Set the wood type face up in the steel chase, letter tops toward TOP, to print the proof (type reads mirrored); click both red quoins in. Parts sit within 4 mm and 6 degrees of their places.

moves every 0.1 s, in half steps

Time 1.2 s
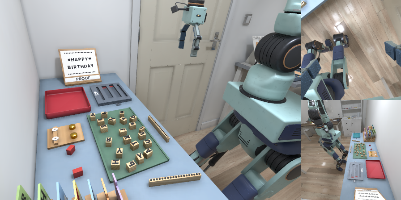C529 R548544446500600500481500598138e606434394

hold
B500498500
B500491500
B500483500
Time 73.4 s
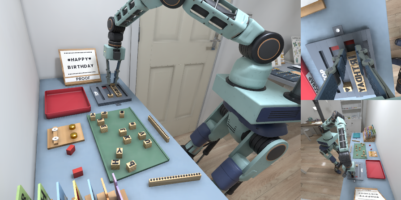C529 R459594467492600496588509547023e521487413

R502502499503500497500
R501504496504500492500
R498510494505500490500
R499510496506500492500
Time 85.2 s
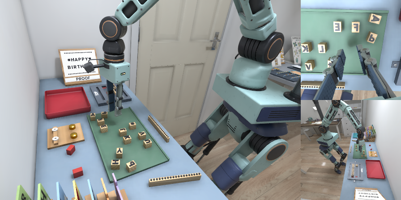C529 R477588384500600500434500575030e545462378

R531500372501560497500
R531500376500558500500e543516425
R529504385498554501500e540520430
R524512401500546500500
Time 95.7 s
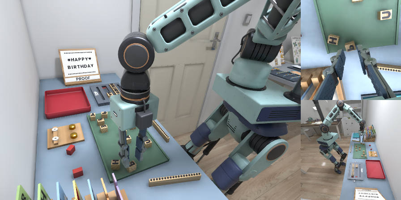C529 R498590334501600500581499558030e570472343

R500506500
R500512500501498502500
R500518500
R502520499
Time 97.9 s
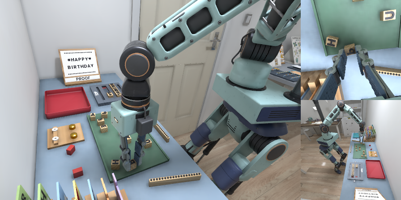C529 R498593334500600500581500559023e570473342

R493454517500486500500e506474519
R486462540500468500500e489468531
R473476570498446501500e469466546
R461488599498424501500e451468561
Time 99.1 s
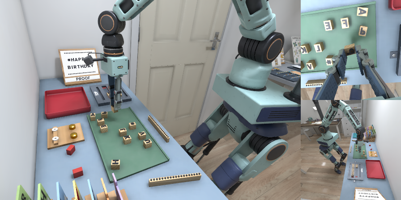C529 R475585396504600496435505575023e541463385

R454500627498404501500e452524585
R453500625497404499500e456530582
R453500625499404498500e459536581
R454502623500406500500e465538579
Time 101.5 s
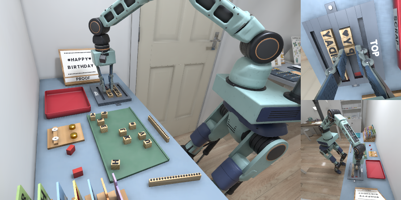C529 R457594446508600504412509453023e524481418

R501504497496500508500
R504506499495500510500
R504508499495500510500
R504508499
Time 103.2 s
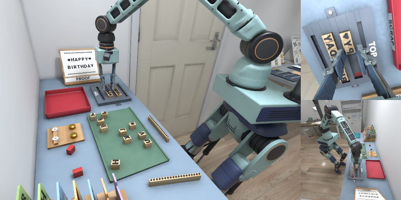C529 R458591443500600501411500454030e529474419

R511480418499514498500
R513490393499518498500e514478434
R515496381500520500500e514482428
R517500372500520500500e516484427
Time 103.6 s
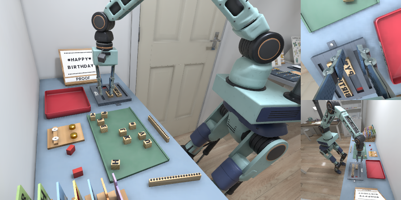C529 R461588422500600500406500466030e532469406

R517502374499520498500e515490432
R514506394499518498500e510498442
R512512414499514498500
R508512447500508500500
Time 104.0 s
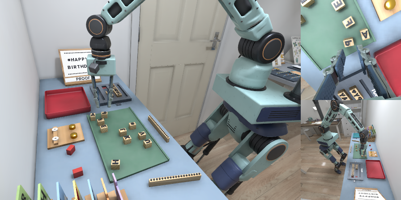C529 R464589398500600500402500479030e534468393

R504510473498504501500
R501504491
hold
R500500500500500500500
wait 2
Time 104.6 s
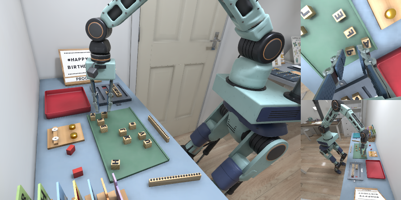C529 R464590394500600500402500481030e535468391

R503506503
R504512505
R503518503
R503520501
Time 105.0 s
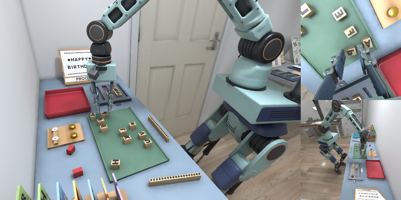C529 R465593395500600500402500481030e534469391

R502520499
R500516500
hold
hold
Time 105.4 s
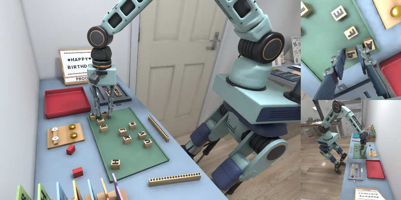C529 R465596395500600500402500480030e533470391

hold
hold
R500500500500500500483
hold
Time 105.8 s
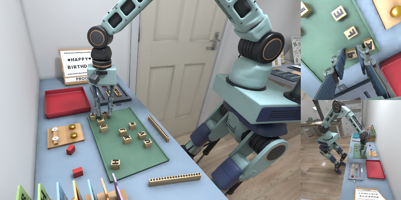C529 R465596395500600500402500480024e533470391

hold
hold
hold
hold
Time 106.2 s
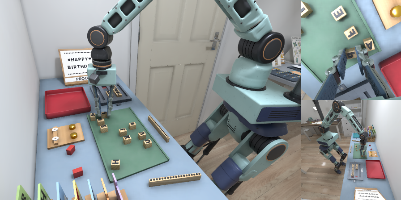C529 R465596395500600500402500480023e533470391

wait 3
R500494500
R500486500
R501468502500502500500
R499454504500506500500
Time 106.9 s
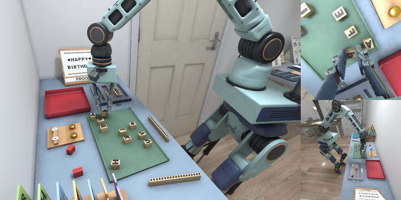C529 R465592395500600500402500481023e534468391

R496454514500522500500
R492468528500540500500
R489484544500562500500
R488496554500578500500e494510494
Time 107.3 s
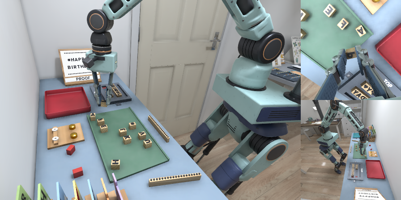C529 R463585401499600500401499511023e536466392

R488500559503586501500
R488500559503588501500
R487500563503590503500
R487502563503588503500
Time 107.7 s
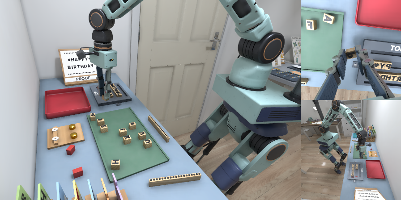C529 R461585414498600502429497570023e534469391

R487502563504590501500
R487502561504590501500
R488500561503588501500e478532497
R489500563503588501500
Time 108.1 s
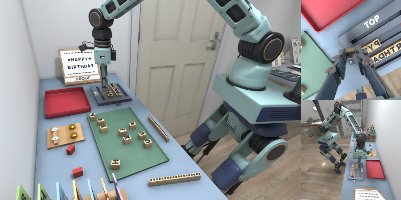C529 R459585426499600505481495598023e529475391

R487500561504590499500
R487502563504592499500
R487502563504590499500
R488502561502588499500
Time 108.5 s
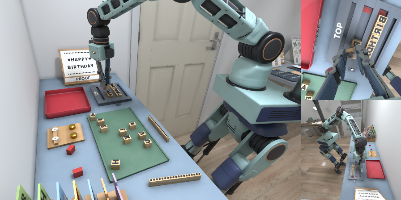C529 R456585440504600506548493587023e523484395

R490510552502576499500
R493518542502560499500e479542526
R496516527502538499500e485532513
R497512511500520500500
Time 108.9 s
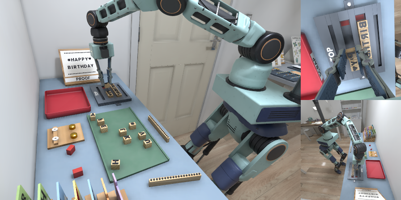C529 R454588451508600504586491550023e519493401

R499506504
hold
hold
hold
hold
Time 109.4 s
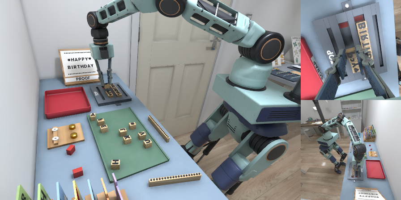C529 R454588451508600504588491547023e519493401

R501504497
R503510495502502499500
R503518495
R503520497
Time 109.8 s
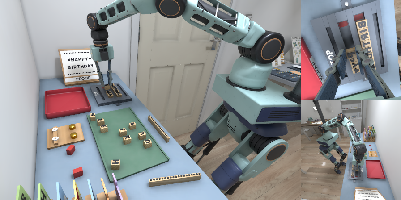C529 R455590450508600505588490546023e518494400

R502518499
R502512499
R499508498
R497504497
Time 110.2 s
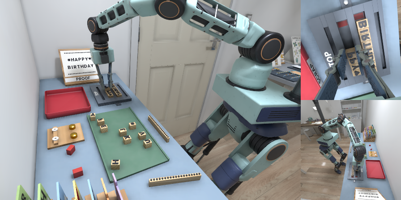C529 R455593450508600505588490546023e518495400

R499504498497500505500
R504504499496500508500
R504506499494500508500
R504508499496500508500
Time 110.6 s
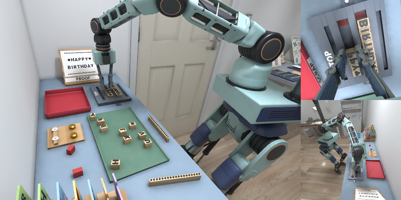C529 R455594450504600503588495547023e519493400

R504508499498500507500
R504506499
R500502500498500501500
hold
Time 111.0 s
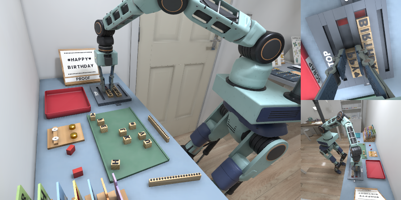C529 R456596450500600501588499547023e519491400

R500500500
hold
hold
hold
R500500500500500500510
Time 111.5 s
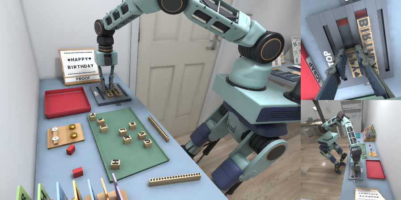C529 R456596450500600500588499547023e519491400

R500500500500500500507
hold
hold
R500496500
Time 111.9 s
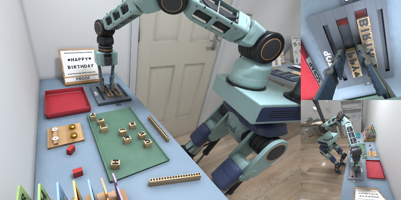C529 R456596450500600500588499547030e519491400

R500490500
R501480496500496500500
R501466489500492500500
R500464468500480500500
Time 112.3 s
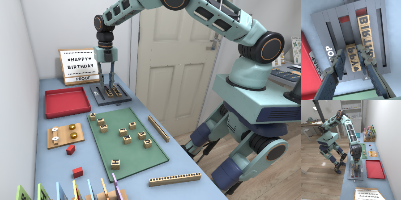C529 R456590448500600500586500551030e521488399

R500474441500460500500
R501488415500444500500e520474453
R500496397500432500500
R501500388500426500500
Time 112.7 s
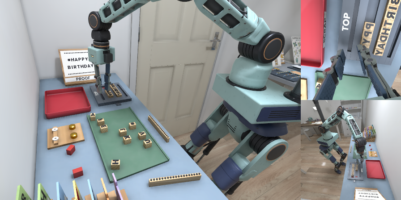C529 R456588431500600500561500579030e525482391

R501500388500424500500
R502498390500424500500
R502500386499424498500
R502504396498430501500e516496465
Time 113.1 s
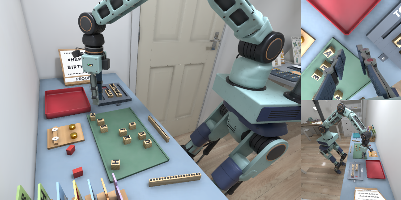C529 R456588403500600500500500600030e530478382

R501510415498442501500
R503512438499460498500
R501512464500478500500
R499508485498490501500
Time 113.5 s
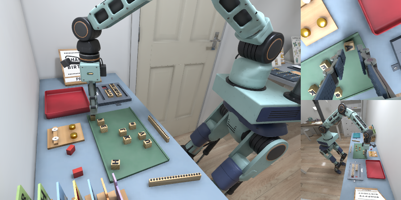C529 R456590392500600501474499597030e532479377

R499502498
hold
hold
R499506498500500500500
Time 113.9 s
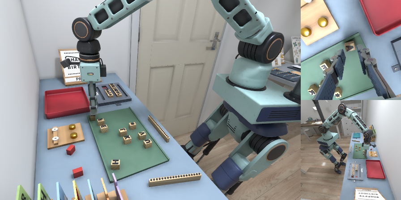C529 R456590392500600500473500596030e532479377

R499512498
R499516498
R500518500
R500518500
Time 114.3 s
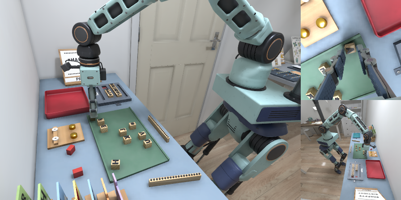C529 R456594392500600500473500596030e531481377

R500514500
R500508500
hold
hold
hold
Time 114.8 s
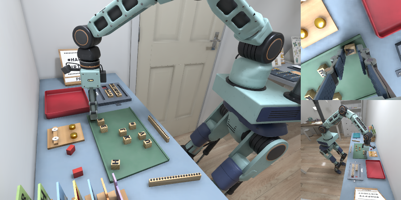C529 R456596392500600500473500596030e530482377

R500500500500498500483
hold
hold
hold
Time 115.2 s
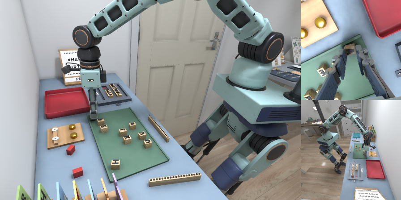C529 R456596392500600500472500596023e530482377

hold
hold
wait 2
R500496500
R500490500
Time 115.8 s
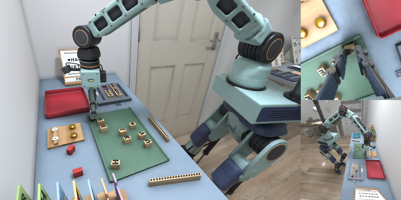C529 R456596392500600500472500596023e530481377

R501476502
R499460504500498500500
R499454517500486500500
R497460537499470498500
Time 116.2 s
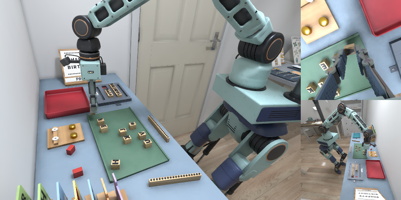C529 R456588393500600500467500595023e532477379

R497476560497452499500
R493490587496432499500
R493498601495420497500e478502573
R493500608497414497500
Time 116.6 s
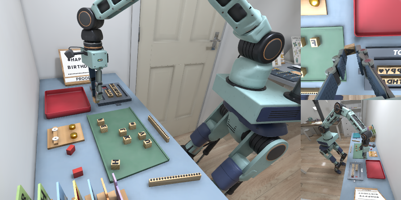C529 R455585411502600498428503569023e529475392

R494500609497410499500
R493500608499412498500
R493500608499412498500
R493502608501412497500
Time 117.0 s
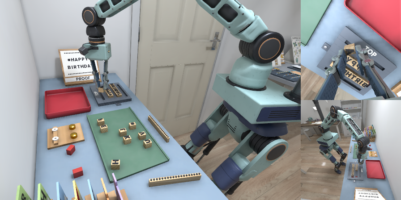C529 R454585435506600500400506508023e525478410

R495508601501422497500
R494516584501432497500e489532548
R496520558502452499500e491524530
R496516533502472499500e495516516
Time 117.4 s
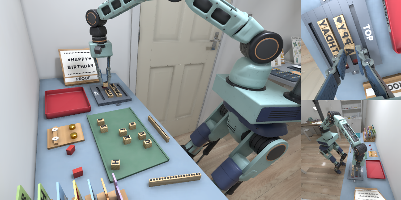C529 R453587452508600503408509462023e523485421

R499510515501486502500e496506508
hold
hold
hold
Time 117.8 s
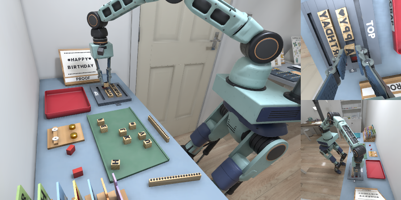C529 R453589455507600504412508453023e523485422

hold
R502504499502500499500
R503510497
R504516494
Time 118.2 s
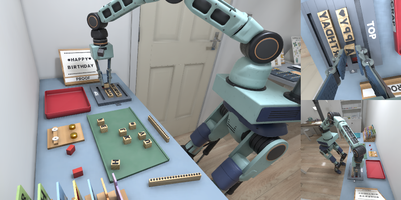C529 R453590455508600505412509453023e522485422

R503520495
R499518498
R500514500
R499506498
